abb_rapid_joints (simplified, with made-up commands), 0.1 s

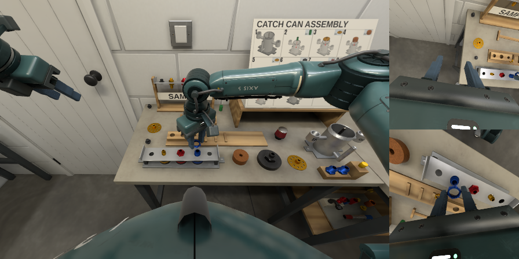R joints 96 16 -99 98 -85 81 -137, 417 -6 96, 1 0 -100, -62 78 0, 32. L joints 77 78 -50 120 -96 91 34, 442 347 263, 49 -4 -87, -10 -100 -1, 50. Torso joints 403. Base. Head 0 46. Camera 110 0 472, 70 0 -72, 0 -100 0
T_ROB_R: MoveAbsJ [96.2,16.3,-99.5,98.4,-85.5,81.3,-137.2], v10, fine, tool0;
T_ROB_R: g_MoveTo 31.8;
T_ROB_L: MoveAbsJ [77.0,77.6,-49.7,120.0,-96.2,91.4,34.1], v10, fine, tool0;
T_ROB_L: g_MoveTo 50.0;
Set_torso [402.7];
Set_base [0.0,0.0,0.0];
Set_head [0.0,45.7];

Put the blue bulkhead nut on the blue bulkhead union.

T_ROB_R: MoveAbsJ [95.6,16.0,-99.1,99.1,-86.0,81.4,-147.7], v50, fine, tool0;
T_ROB_R: g_MoveTo 0.7;
Set_base [-0.2,0.0,0.0];
Set_head [-0.1,45.7];
